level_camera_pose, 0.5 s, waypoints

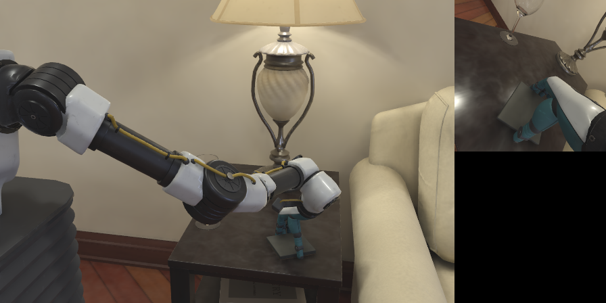R 163 658 1081, -1 100 2, -36 -2 93, 96, tips 16 -14 122, 21 101 126, 4 97 125, -12 97 122, -28 95 106. Camera 671, 0 35 94, 100 0 0
R541664520499600502464498593096t500500500i500500500m500500500r500500500l500500500

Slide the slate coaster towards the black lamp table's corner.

R543665519499600502465498594083t500507502i500497501m500498500r500498500l500501501
